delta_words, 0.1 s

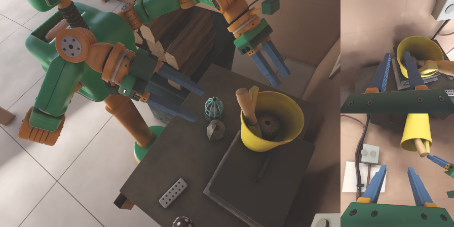R -3 332 194, 81 52 -26, 31 0 95, 49. L 206 425 303, 54 57 -62, -70 -9 -70, 32. Camera 870, -13 88 46, 99 15 0

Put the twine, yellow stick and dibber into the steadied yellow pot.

R away 1 tipaway 0 L left 18 up 17 away 34 tipaway 0 open 18
